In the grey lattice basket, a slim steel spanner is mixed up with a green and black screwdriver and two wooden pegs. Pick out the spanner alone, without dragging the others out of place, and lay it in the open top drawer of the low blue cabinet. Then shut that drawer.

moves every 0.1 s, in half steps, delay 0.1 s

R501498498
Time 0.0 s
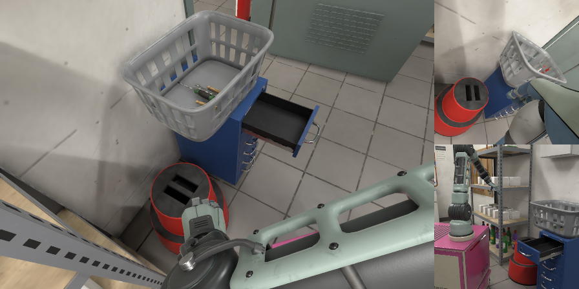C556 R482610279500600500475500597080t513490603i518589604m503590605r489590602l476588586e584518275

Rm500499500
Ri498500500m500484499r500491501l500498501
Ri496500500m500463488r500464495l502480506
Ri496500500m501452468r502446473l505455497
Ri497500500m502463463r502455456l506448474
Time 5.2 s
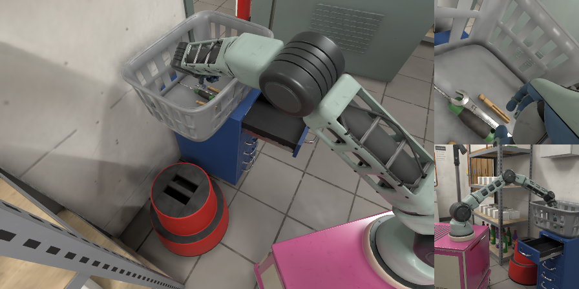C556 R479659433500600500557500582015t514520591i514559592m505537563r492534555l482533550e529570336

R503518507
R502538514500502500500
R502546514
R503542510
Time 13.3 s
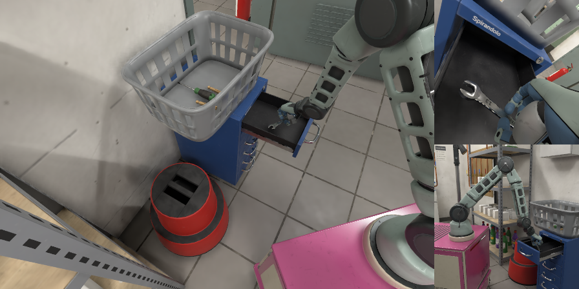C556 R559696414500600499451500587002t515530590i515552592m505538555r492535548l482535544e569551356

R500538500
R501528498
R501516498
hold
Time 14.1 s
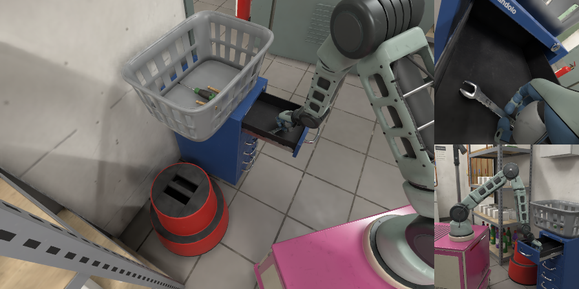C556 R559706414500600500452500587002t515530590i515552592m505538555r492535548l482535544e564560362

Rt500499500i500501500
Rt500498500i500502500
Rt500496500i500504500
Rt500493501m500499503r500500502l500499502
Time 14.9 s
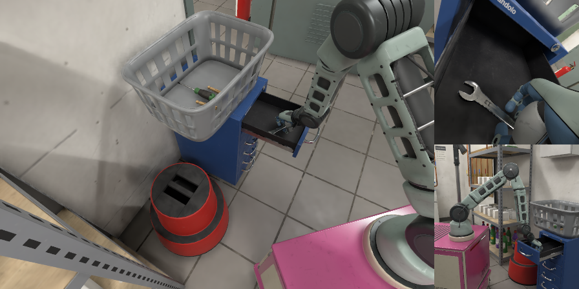C556 R559706414500600500452500587011t515523591i515556592m505537559r492534552l482534547e564560362

R498494499r500500503l501499503
R500478497502496501500
R501460498505490504500
R501440498506486505500e534456477
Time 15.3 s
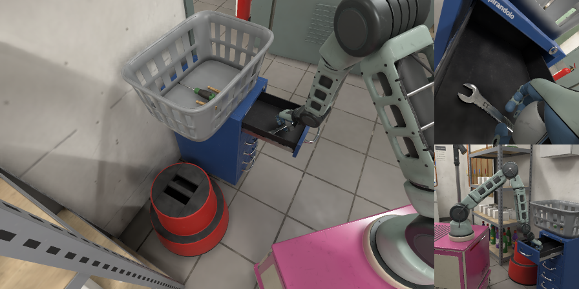C556 R559703414499600500450499586011t515522591i515556592m505537562r492534555l482533550e565558361

R502422497507484507500e545444468
R513410492509482509500
R533412485509480509500
R561436470510478510500
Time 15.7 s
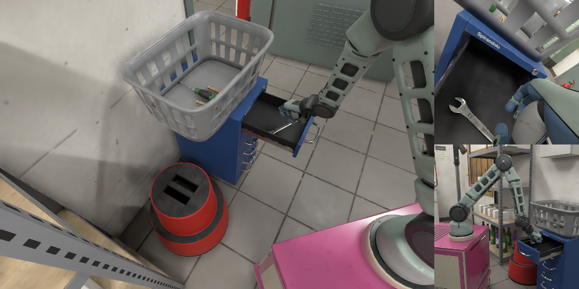C556 R561686413493600506439491579011t515522591i515556592m505537562r492534556l482533550e575547355

R582468458509478511500
R594488452509478511500
R597494451510478510500
R597498451509478509500
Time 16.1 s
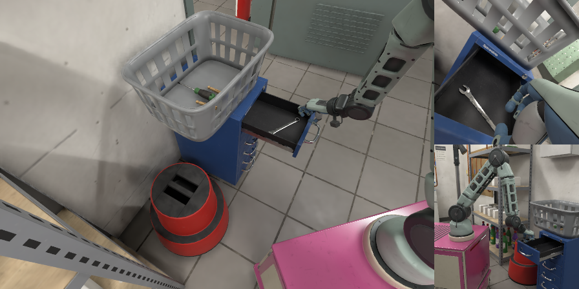C556 R578680404485598512428481567011t515522591i515556592m505537562r492534556l482533550e592540353

R594500452507478510500e565514530
R597506451509478511500
R586518456509478509500
R558552471
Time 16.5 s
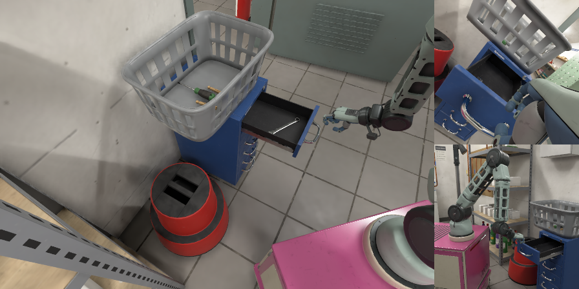C556 R599681394475596516420471552011t515522591i515556592m505537562r492534556l482533550e607543360

R528584485502496501500
R508592496
R503584500e502588568
R490564503
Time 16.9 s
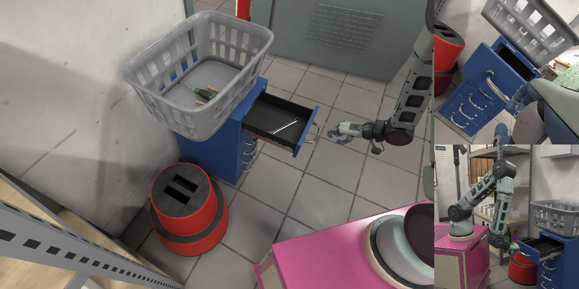C556 R605699391474595516418469549011t515522591i515556592m505537562r492534556l482533550e615559375

R483546507
R488522506
hold
hold
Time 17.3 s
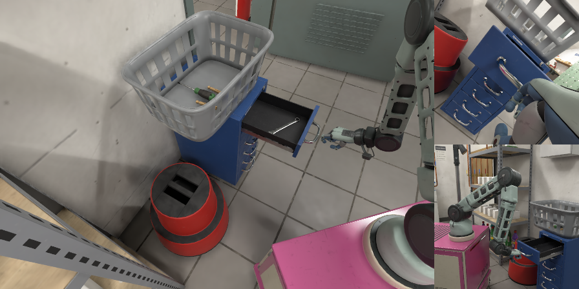C556 R603707392474595516418469549011t515522591i515556592m505537562r492534556l482533550e613570383

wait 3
R498498499
hold
R498498499
R498498499
hold
R497498500
R485498507
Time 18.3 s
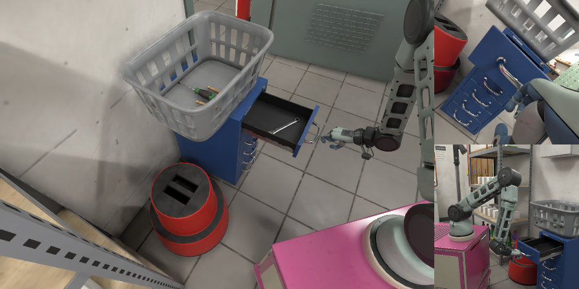C556 R602707392474595516418469549011t515522591i515556592m505537562r492534556l482533550e613570383

R473500513500498500500
R468500517
R465500521i499501500
R454500526
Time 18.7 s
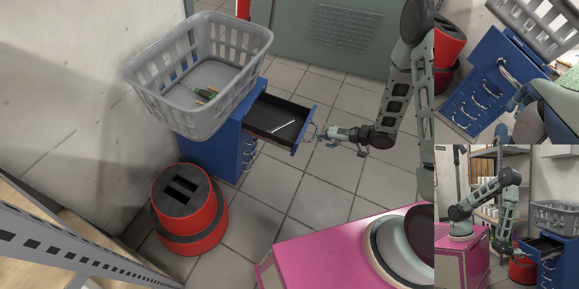C556 R598707395473595516418469548011t515522591i515556592m505537562r492534556l482533550e610569382

R443500531
R433498538e449496493
R422498543i500502499
R420498543
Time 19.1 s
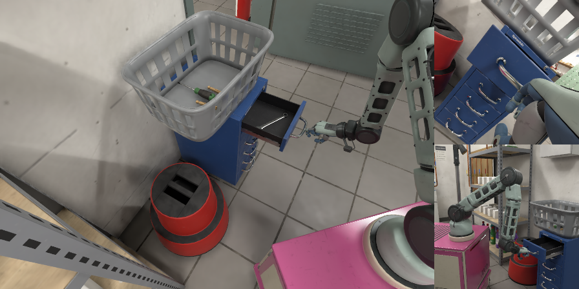C556 R586707401473595516418469548011t515522591i514556592m505537562r492534556l482533550e603569381

R422498543
R417498546
R414498547
R416498545i499503501
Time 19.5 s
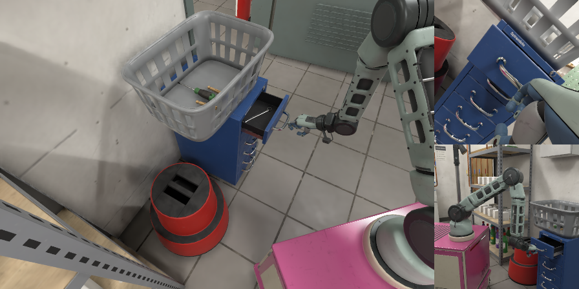C556 R570708411473595515418469548011t515522591i515556591m505537562r492534556l482533550e593569380

R422498543e456508493
R433498538e460508494
R443498531
R456498523
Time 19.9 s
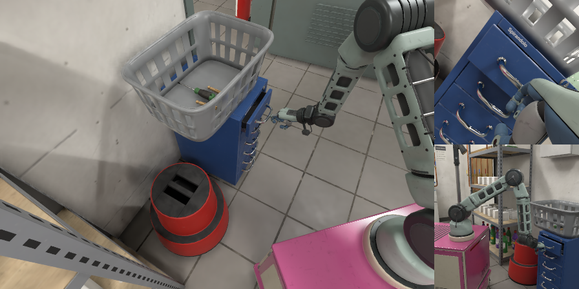C556 R553708421473595515418469548012t515522591i514558592m505537562r492534556l482533550e584570378

R468498517
R486498509i500499500
Ri500499500
hold
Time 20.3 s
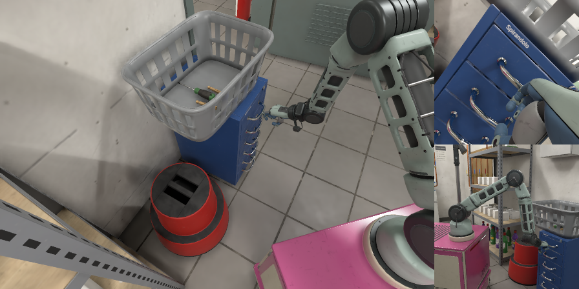C556 R547707425473595516418469548012t515522591i514557592m505537562r492534556l482533550e581571378

Ri500501500
R500500500t499496500i499505500
R516496492t498488501i498516500
R534492480t498487502i497522502
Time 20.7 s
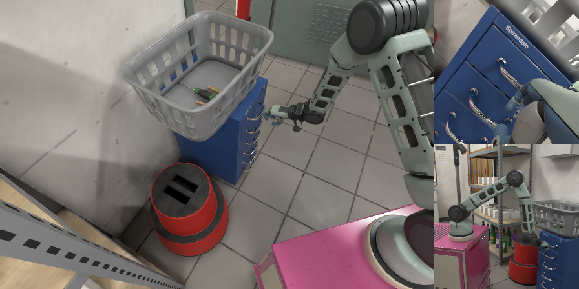C556 R547707424472595516418468548014t514521591i514558592m505537562r492534556l482533550e582571378

R551490470t499488502i499514502
R560488465i500504502
R560488465i501498501
R559488466i500497500
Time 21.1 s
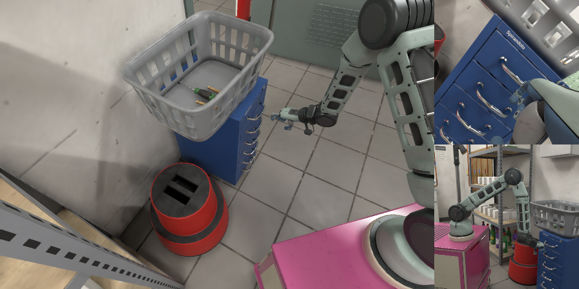C556 R558706418473595516418469548035t513507593i513574594m505537562r492534556l482533550e586568378

R548490471e520490497
R538492478i500499500
R519494487
hold
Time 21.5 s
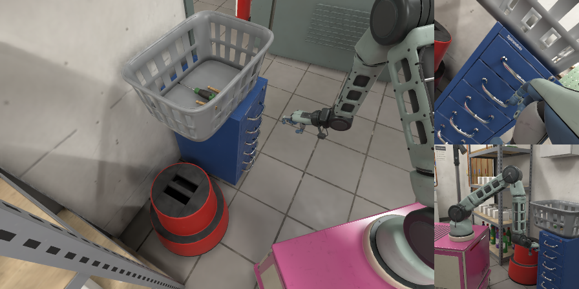C556 R567704413473595516418469548035t513507593i513572594m505537562r492534556l482533550e591565377

hold
hold
hold
hold
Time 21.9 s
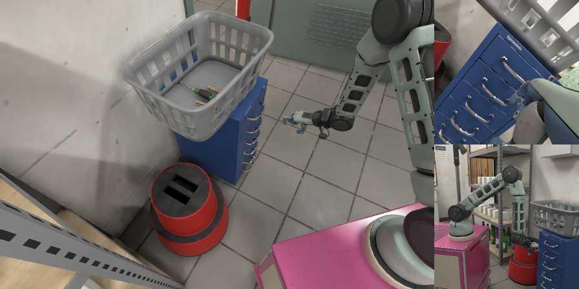C556 R568704412473595516418469548035t513507593i513572594m505537562r492534556l482533550e592565377

hold
hold
hold
hold
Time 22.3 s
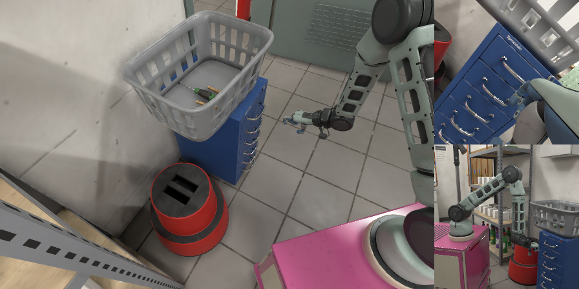C556 R568704412474595515418469548035t513507593i513572594m505537562r492534556l482533550e592565377

done
